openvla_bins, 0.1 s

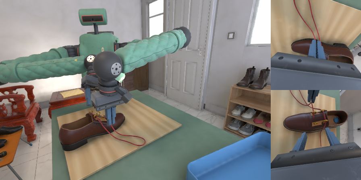R -174 60 593, 16 92 -35, -65 -17 -74, 60. L -91 114 497, -4 90 44, -82 23 -53, 3. Base. Camera 344, -5 -95 -32

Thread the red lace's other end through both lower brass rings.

128 128 128 128 128 128 139 126 130 129 123 135 128 14 128 128 128
